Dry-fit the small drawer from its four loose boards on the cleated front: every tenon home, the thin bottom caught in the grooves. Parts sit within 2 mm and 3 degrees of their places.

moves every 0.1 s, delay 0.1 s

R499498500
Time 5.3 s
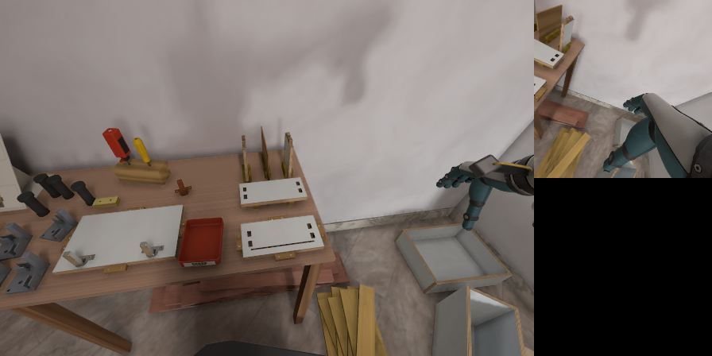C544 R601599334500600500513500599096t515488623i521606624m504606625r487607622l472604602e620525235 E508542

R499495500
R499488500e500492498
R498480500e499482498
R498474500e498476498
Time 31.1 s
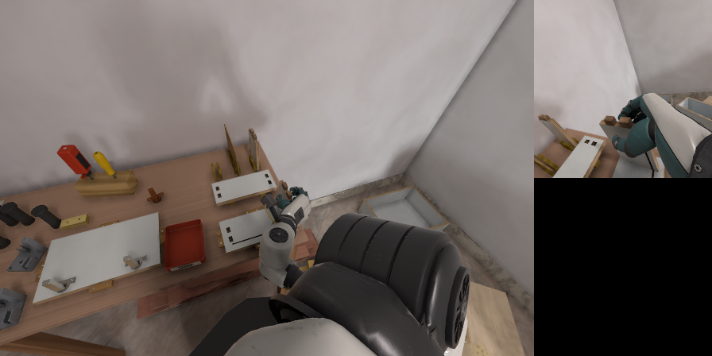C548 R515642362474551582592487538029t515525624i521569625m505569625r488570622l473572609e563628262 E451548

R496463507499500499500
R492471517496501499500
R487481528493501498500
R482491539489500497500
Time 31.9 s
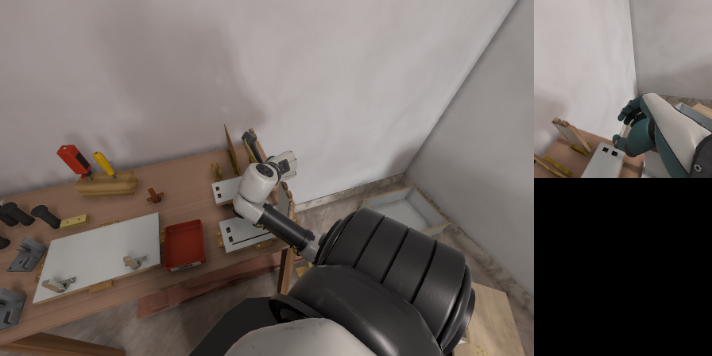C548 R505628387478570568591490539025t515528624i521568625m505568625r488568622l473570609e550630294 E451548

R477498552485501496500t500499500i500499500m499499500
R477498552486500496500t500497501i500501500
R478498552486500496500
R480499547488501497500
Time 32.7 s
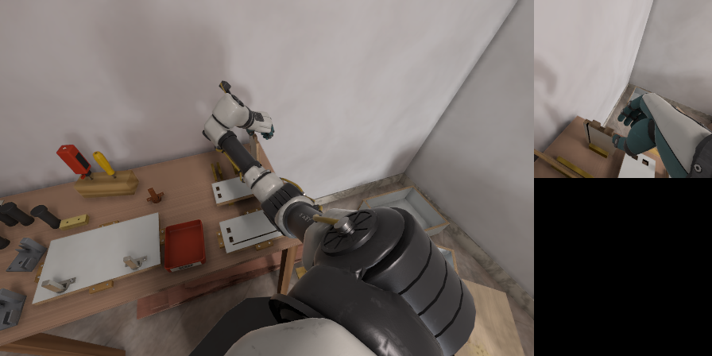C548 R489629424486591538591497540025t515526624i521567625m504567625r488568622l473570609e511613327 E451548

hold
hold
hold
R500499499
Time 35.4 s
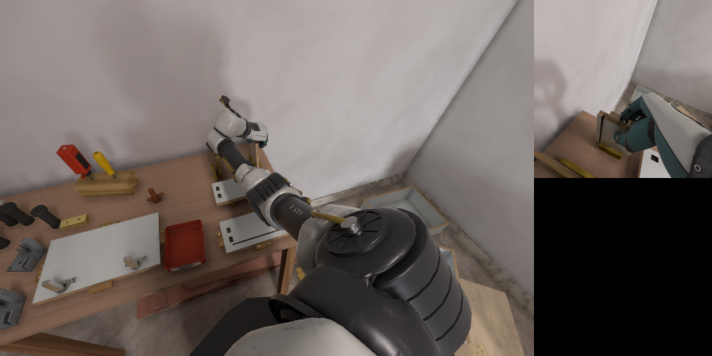C548 R486646433487592537591496540010t515532625i521558626m504556625r488554622l472554610e502607330 E451548

Rt501513496i500497498m501496499r500498499
Rt501514495i499495498r500497499
Rt501513496
Rm500495498
hold
Rr501496498
Rm500496498
R500493498
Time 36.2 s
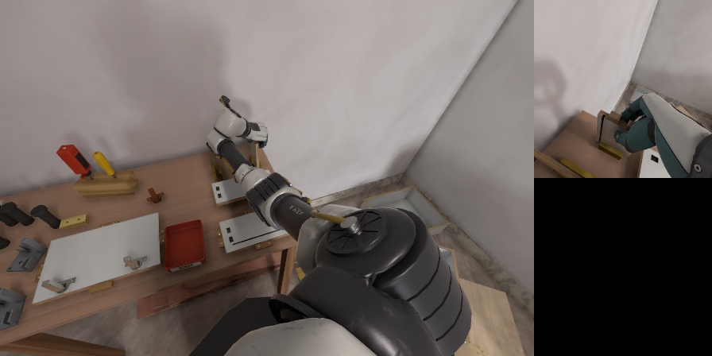C548 R486646433487592537591496541007t516534624i520558625m504556625r487554622l472554610e502607330 E451548

R500487498
R500475499
R500466499
R500461498
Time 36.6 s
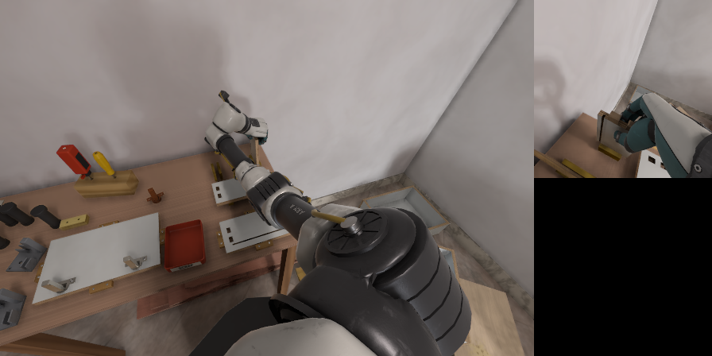C548 R486640432487592538591496541007t516534624i520557625m504556625r487554622l472554610e502606330 E451548

R500463498
R501472498500499500500t499512496i500494498r500499500
R501482498500497500500
R501491498500493500500
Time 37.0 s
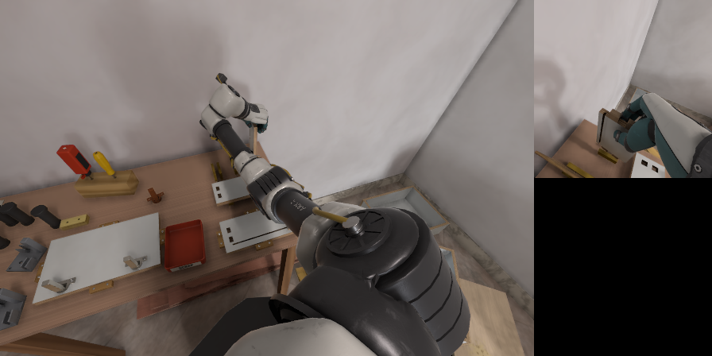C548 R486626432486592537591496542007t516535624i520558625m504555625r487553622l472554610e503604332 E451548

R501496498500490500500
R502498498500486501500r501498499
R502497498500482501500
R502497497500481500500
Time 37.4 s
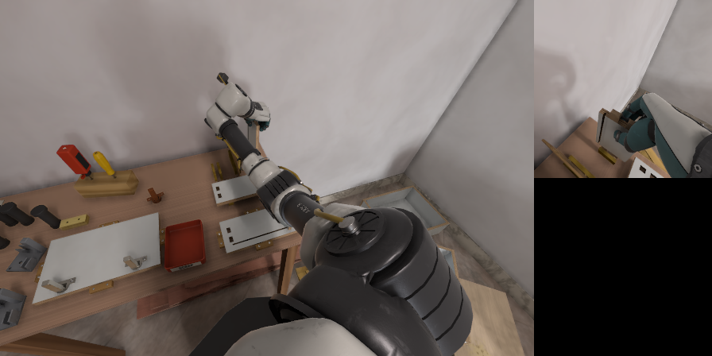C548 R487626432479592533580497559007t516535624i521558625m504555625r488553622l472554610e511608331 E451548

R501497498500481500500
R501498498500481500500
R501498498500481500500
R502498497500481500500
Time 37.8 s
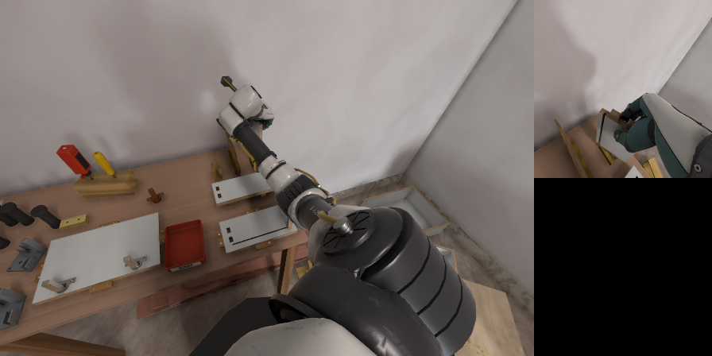C548 R487626431471592526561497579007t516535624i521558625m504555625r488552622l472554610e522610331 E451548

R502497498500481501500
R502497498500481501500
R501497498499481500500
R501497498499481500500t498511496
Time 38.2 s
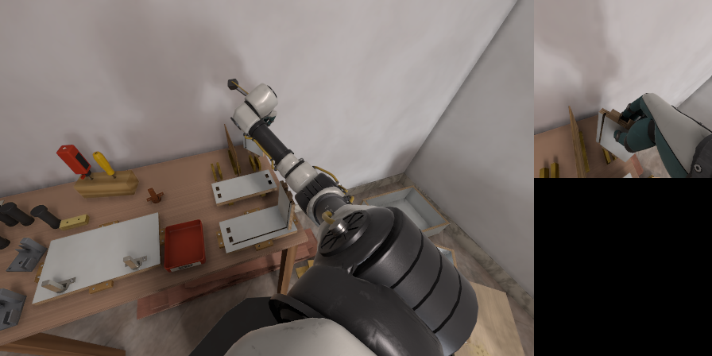C548 R487626431464592516537498593007t516535624i521558625m504555625r488552622l472554610e533608332 E451548

R501497498500481501500
R501497498500481501500
R501497498500481500500
R501497499500481500500
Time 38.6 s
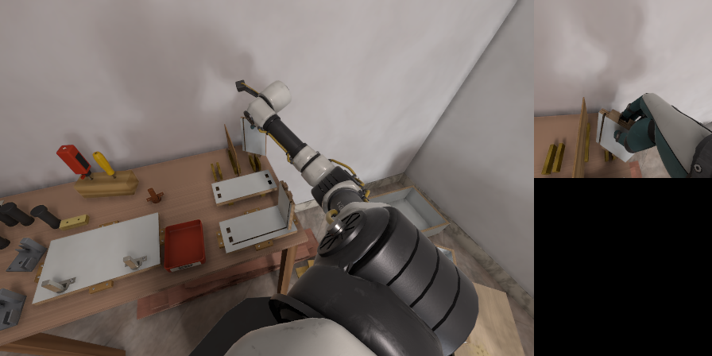C548 R487626430461592507513498599007t516535624i521558625m504555625r488552622l472554610e540605333 E451548

R501498499500481500500
R501498498500481500500
R500497498500481501500
R500497497500481501500
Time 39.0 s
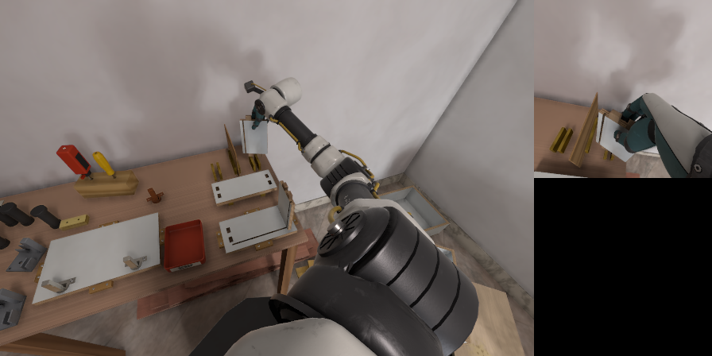C548 R487626430461592494481499598007t516535624i521558625m504555625r488552622l472554610e545599336 E451548

R500498494500482500500
R500498489500481500500
R499498485500481500500
R499498482500481500500
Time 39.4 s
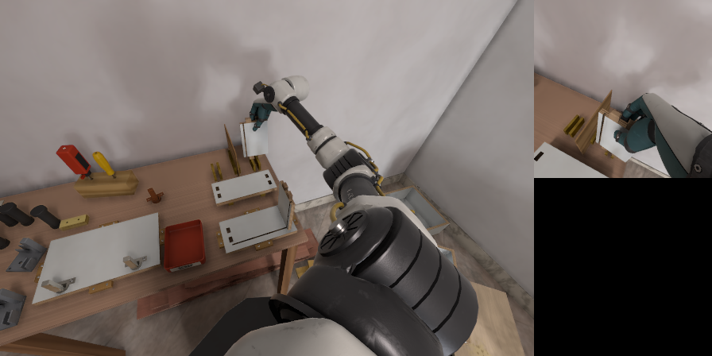C548 R487626427463592484458499591007t516535624i521558625m504555625r488553622l472554610e546596338 E451548

R499498480500481500500
R498498479500481500500
R498498479500481500500
R498498479500481500500
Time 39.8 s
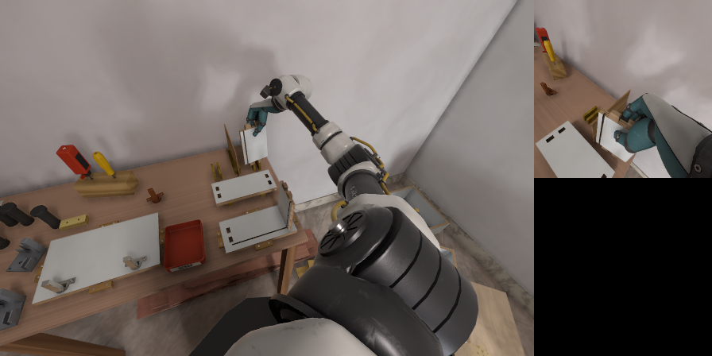C548 R487626417470592474432498573007t516535624i521558625m504555625r488552622l472554610e549593339 E451548

R498499479500481500500
R498499478499481500500
R498499478499481500500
R498498478500481500500
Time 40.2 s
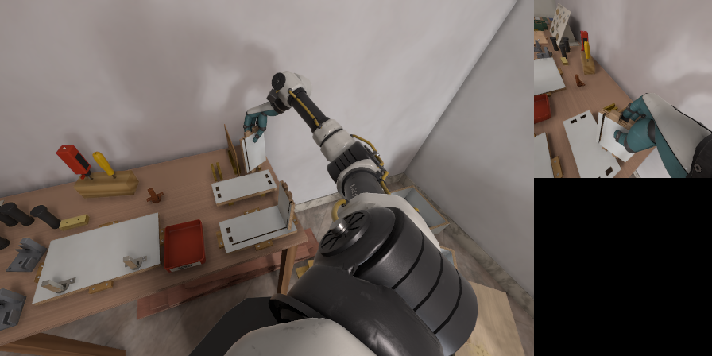C548 R486627409478592466414499552007t516535624i521558625m504555625r488552622l472554610e547592340 E451548

R497498476500481500500t497511497m500495498r500499499
R495499472500481500500
R492499466500481500500
R488500460500481500500
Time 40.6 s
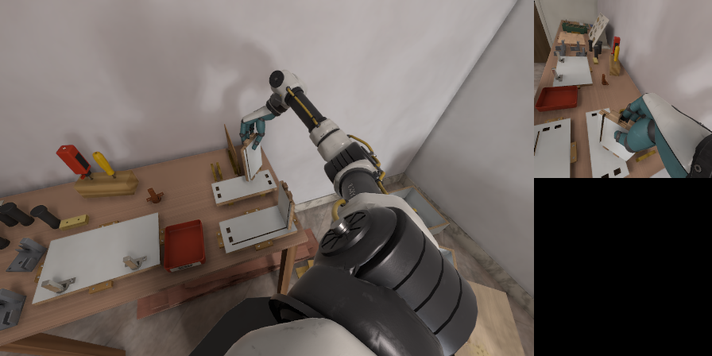C548 R484627397488592462403498526007t515534624i520558625m503555625r488553621l472554610e547593339 E451548

R485500455500481501500
R484500453500482501500
R484500452500482501500
R483500451499481501500
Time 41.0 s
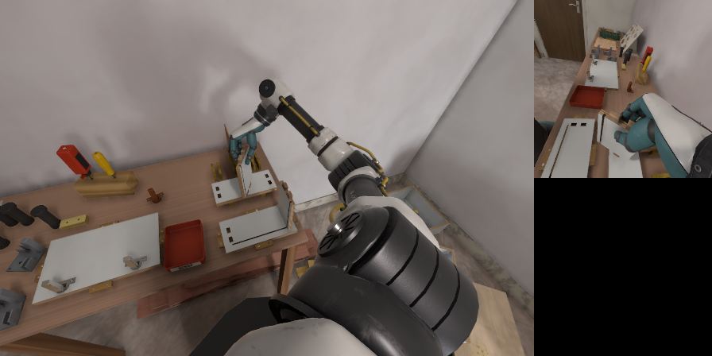C548 R478628378498592461400497499007t515534624i520558625m503555625r488553621l472554610e549598336 E451548

R483500451499481501500
R483500451499481501500
R484500453500481501500
R485502457500483500500
